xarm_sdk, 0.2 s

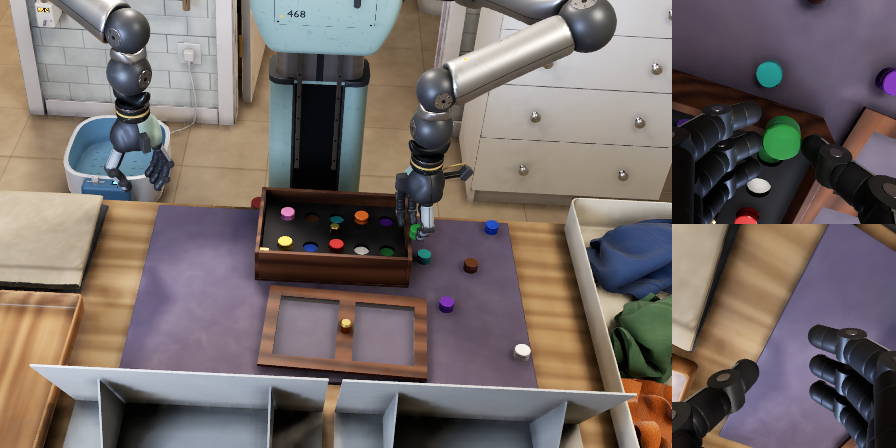R 396 -338 185, 0 0 -100, -50 87 0, 35, tips 0 -27 145, 23 26 147, 0 26 147, -23 25 147. L 427 190 121, -1 0 -100, 97 23 -1, 27, tips 0 21 145, 23 -25 146, 0 -23 146, -23 -24 146. Base. Camera 1822 -46 1314, -76 4 -65, 1 100 6
right.set_servo_cartesian([396.3, -338.4, 184.7, 179.9, 0.3, -150.1])
right.set_gripper_position(239)
right.move_thumb(0.0, -27.1, 144.6)
right.move_index(23.0, 25.6, 146.9)
right.move_middle(0.0, 26.0, 147.2)
right.move_ring(-23.0, 25.4, 146.8)
left.set_servo_cartesian([427.3, 189.7, 120.8, -179.6, -0.2, 103.2])
left.set_gripper_position(181)
left.move_thumb(0.0, 21.4, 144.8)
left.move_index(23.0, -24.6, 146.4)
left.move_middle(0.0, -23.1, 146.5)
left.move_ring(-23.0, -23.9, 146.1)
base.move(0.0, 0.0, 0.0)

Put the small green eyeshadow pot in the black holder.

right.set_servo_cartesian([396.5, -338.0, 184.4, 180.0, 0.3, -150.1])
right.move_index(23.0, 25.7, 146.8)
right.move_middle(0.0, 25.8, 147.0)
right.move_ring(-23.0, 25.6, 146.7)
left.set_servo_cartesian([427.3, 229.3, 107.2, -179.6, -0.2, 91.2])
left.set_gripper_position(180)
left.move_thumb(0.0, 21.1, 144.8)
left.move_index(23.0, -24.5, 146.5)
left.move_ring(-23.0, -24.0, 146.1)
base.move(0.1, -0.1, 0.0)
